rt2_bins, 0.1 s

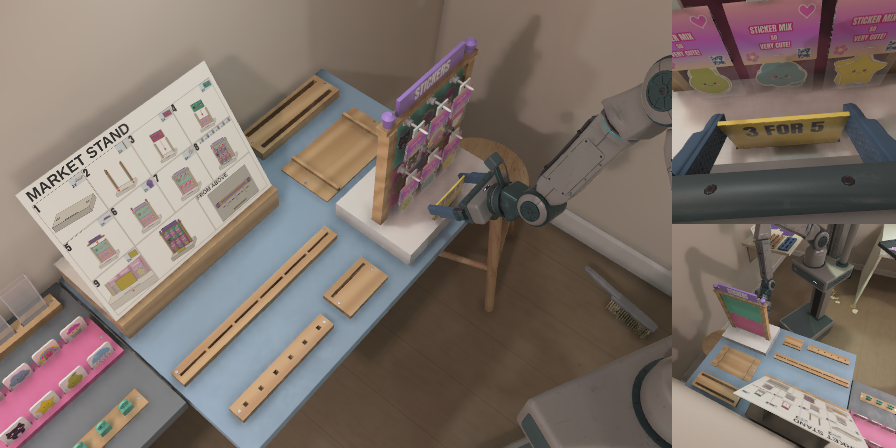R 636 79 77, 73 36 -57, 44 -90 0, 99. Base. Camera -56 643 1218, 52 -23 -83, -40 -92 1

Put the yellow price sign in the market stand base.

0 128 128 124 128 128 128 34 128 128 128
